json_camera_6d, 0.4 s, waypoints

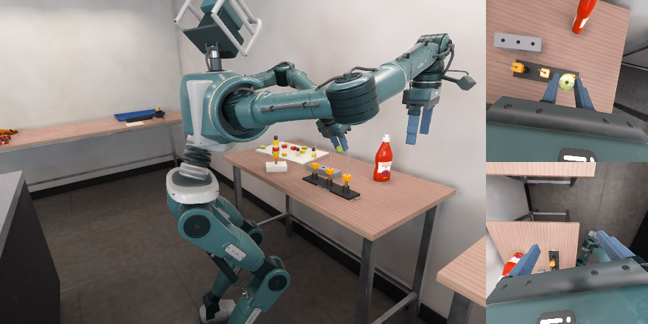R 456 -72 743, 5 94 34, -69 28 -66, 110. L 361 -58 1052, 47 70 53, 52 26 -81, 29. Base. Camera 518, -6 -94 -34
{"right": {"position": [0.456, -0.072, 0.743], "rotation": [0.718, 0.202, -0.665, -0.693, 0.283, -0.663], "gripper": 0.110}, "left": {"position": [0.361, -0.058, 1.052], "rotation": [0.713, -0.658, 0.240, 0.518, 0.264, -0.814], "gripper": 0.029}, "base": [0.000, 0.000, 0.000]}

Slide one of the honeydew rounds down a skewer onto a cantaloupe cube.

{"right": {"position": [0.457, -0.072, 0.743], "rotation": [0.718, 0.203, -0.665, -0.694, 0.283, -0.663], "gripper": 0.110}, "left": {"position": [0.353, -0.049, 1.023], "rotation": [0.713, -0.658, 0.241, 0.517, 0.262, -0.815], "gripper": 0.027}, "base": [0.000, 0.000, 0.000]}
